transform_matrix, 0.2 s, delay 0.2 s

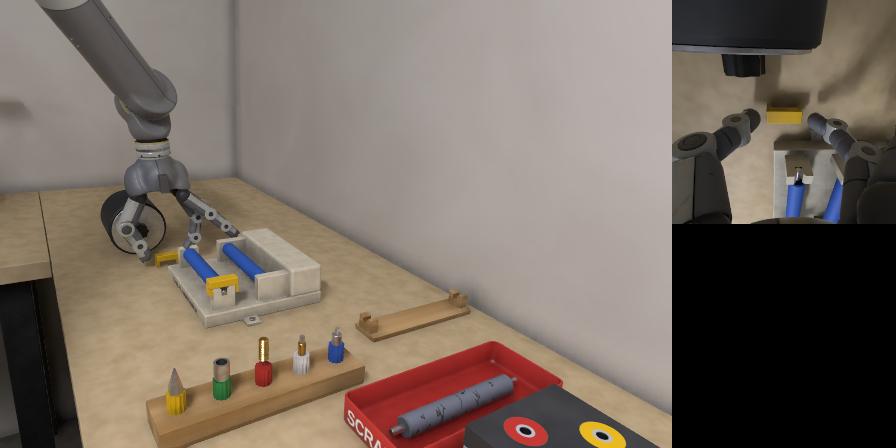R 673 -113 840, 4 -6 -100, 57 -82 7, 56, tips 0 -40 176, 30 125 156, 0 39 178, -30 125 156. Base. Camera -195 -474 1175, 95 4 -30, 6 -100 5
matrix: 0.823 0.566 0.037 0.673 0.567 -0.821 -0.058 -0.113 -0.002 0.069 -0.998 0.840; gripper: 0.056; thumb: 0.000 -0.040 0.176; index: 0.030 0.125 0.156; middle: 0.000 0.039 0.178; ring: -0.030 0.125 0.156
base: 0.000 0.000 0.000

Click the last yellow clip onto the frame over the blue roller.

matrix: 0.824 0.565 0.040 0.673 0.566 -0.822 -0.058 -0.112 0.000 0.070 -0.998 0.828
